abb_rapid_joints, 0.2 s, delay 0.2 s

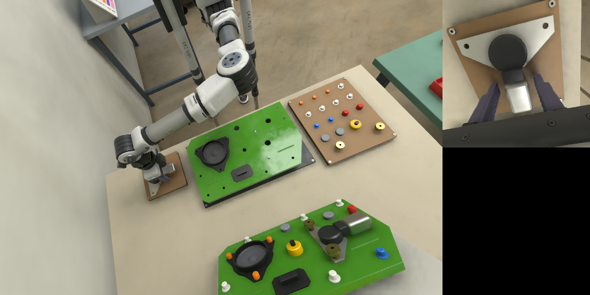R joints 6 100 100 86 79 81 2, 623 -428 24, 0 0 -100, -100 3 0, 54. Torso joints 628. Base. Camera 964 -179 705, -44 -2 -90, 37 91 -20
MoveAbsJ [5.8,100.2,99.8,86.1,78.9,81.0,1.7], vmax, fine, tool0;
g_MoveTo 54.2;
Set_torso [628.3];
Set_base [0.0,0.0,0.0];

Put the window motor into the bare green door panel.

MoveAbsJ [5.9,99.9,100.1,86.1,79.2,80.7,1.7], vmax, fine, tool0;
g_MoveTo 14.2;
